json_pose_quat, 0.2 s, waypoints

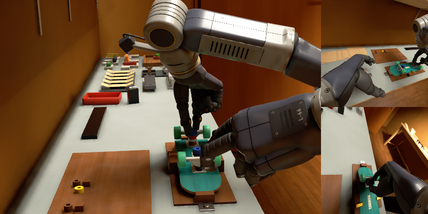R 497 -161 63, 0 0 -100, -43 -90 0, 8, tips 15 30 124, 15 62 126, 6 43 74, -10 40 66, -22 40 60. L 407 153 120, 10 -71 -70, -99 -14 0, 91, tips 15 6 124, 24 -100 125, 6 -101 125, -10 -40 66, -21 -39 59. Base. Camera 459 705 331, 11 -96 -26, -99 -11 -3
{"right": {"position": [0.497, -0.161, 0.063], "rotation": [0.001, -0.975, 0.221, 0.001], "gripper": 0.008, "thumb": [0.015, 0.030, 0.124], "index": [0.015, 0.062, 0.126], "middle": [0.006, 0.043, 0.074], "ring": [-0.010, 0.040, 0.066], "little": [-0.022, 0.040, 0.060]}, "left": {"position": [0.407, 0.153, 0.120], "rotation": [0.254, 0.697, -0.605, 0.290], "gripper": 0.091, "thumb": [0.015, 0.006, 0.124], "index": [0.024, -0.100, 0.125], "middle": [0.006, -0.101, 0.125], "ring": [-0.010, -0.040, 0.066], "little": [-0.021, -0.039, 0.059]}, "base": [0.000, 0.000, 0.000]}

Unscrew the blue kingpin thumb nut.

{"right": {"position": [0.496, -0.162, 0.062], "rotation": [0.000, -0.971, 0.240, 0.000], "gripper": 0.007, "index": [0.015, 0.057, 0.126], "middle": [0.006, 0.044, 0.074], "ring": [-0.010, 0.041, 0.066]}, "left": {"thumb": [0.015, 0.007, 0.124], "middle": [0.006, -0.100, 0.125], "little": [-0.021, -0.039, 0.060]}}
